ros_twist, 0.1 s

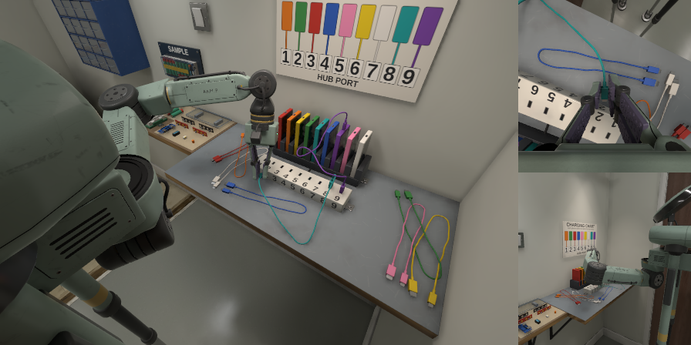R 581 -1 68, -27 -12 -96, -41 91 0, 12. Base. Camera 168 -330 534, 58 47 -66, 60 -80 -4

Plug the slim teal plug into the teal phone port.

twist: {linear: {x: 0.025, y: -0.047, z: 0.030}, angular: {x: -0.10, y: 0.53, z: -0.98}}
gripper: {position: 0.009}
cmd_vel: {linear: {x: 0.000, y: 0.000}, angular: {z: 0.00}}
